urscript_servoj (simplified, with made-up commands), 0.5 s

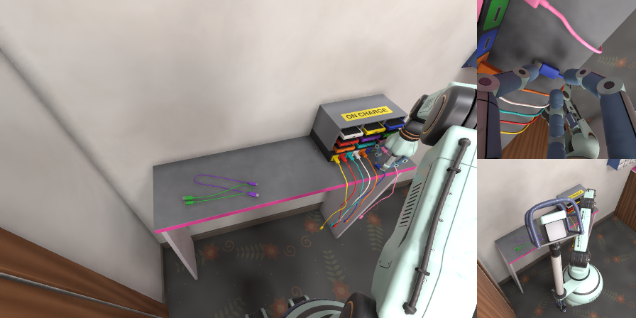R joints 49 52 67 7 57 122, 395 -481 883, -1 1 -100, -100 -10 1, 30, tips 0 -32 146, 16 9 147, -16 9 147. Torso joints 278. Base. Head -15 50. Camera 47 190 1524, 62 -17 -77, -26 -97 0
servoj([0.8598, 0.9045, 1.1747, 0.1224, 0.9909, 2.1211])
rq_move(201)
set_thumb([0.000, -0.032, 0.146])
set_index([0.016, 0.009, 0.147])
set_middle([-0.016, 0.009, 0.147])
set_torso([0.278])
set_base([0.000, 0.000, 0.0000])
set_head([-0.2634, 0.8733])

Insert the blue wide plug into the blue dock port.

servoj([0.8591, 0.9134, 1.1755, 0.1240, 0.9808, 2.1201])
rq_move(208)
set_index([0.014, 0.008, 0.147])
set_middle([-0.013, 0.007, 0.147])
set_base([0.000, 0.000, 0.0001])
